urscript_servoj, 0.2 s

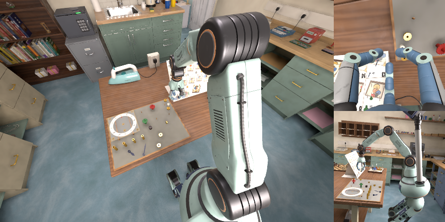R joints 9 26 96 1 49 -61, 489 -84 116, -1 -1 -100, 62 79 -1, 29, tips 0 -23 146, 19 11 147, -19 11 147. Torso joints 222. Base. Head -24 55. Camera 41 180 679, 52 -23 -82, -41 -91 0
servoj([0.1587, 0.4497, 1.6760, 0.0170, 0.8495, -1.0710])
rq_move(203)
set_thumb([0.000, -0.023, 0.146])
set_index([0.019, 0.011, 0.147])
set_middle([-0.019, 0.011, 0.147])
set_torso([0.222])
set_base([0.000, 0.000, 0.0000])
set_head([-0.4201, 0.9597])

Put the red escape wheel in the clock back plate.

servoj([0.0400, 0.4816, 1.6367, 0.0000, 0.8555, -0.9432])
set_thumb([0.000, -0.022, 0.146])
set_index([0.020, 0.011, 0.146])
set_middle([-0.019, 0.012, 0.147])
set_head([-0.4180, 0.9584])
